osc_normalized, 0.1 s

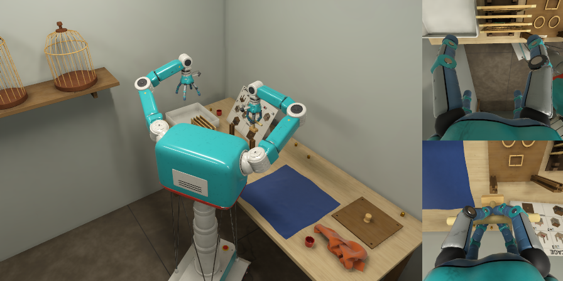R 447 -100 339, 0 0 -100, 97 25 0, 8, tips 0 -9 122, 10 0 121, 0 13 122, -12 0 122. L 472 351 413, 0 0 -100, 24 -97 0, 126, tips 0 73 123, 73 0 123, 0 -73 123, -73 0 123. Base. Camera -1057 -614 1353, 71 38 -59, 45 -89 -2

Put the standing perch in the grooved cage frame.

[-0.015, 0.139, -0.005, 0.000, 0.000, 0.000, 1.00, 0.000, 0.000, 0.000, 0.000, 0.000, 0.000, 0.000, 0.000, 0.000, 0.000, 0.000, 0.000, 0.000, 0.000, 0.000, 0.000, 0.000, 0.000, -1.00, 0.000, 0.000, 0.000, 0.000, 0.000, 0.000, 0.000, 0.000, 0.000, 0.000, 0.000, 0.000, 0.000, 0.000, 0.000]
